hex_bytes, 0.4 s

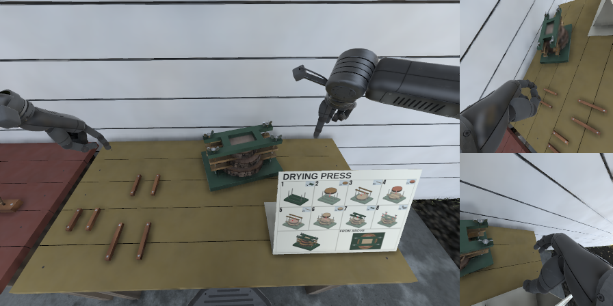R 279 347 439, 0 100 0, 58 0 82, 70, tips 15 4 124, 24 89 126, 6 89 125, -10 40 67, -22 39 60. L -386 347 314, -11 98 -17, -53 -21 -82, 0, tips 33 -78 94, 28 -110 121, 5 -40 64, -10 -37 59, -22 -37 55. Base. Camera 684, 0 73 68, 100 0 0

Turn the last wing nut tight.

done
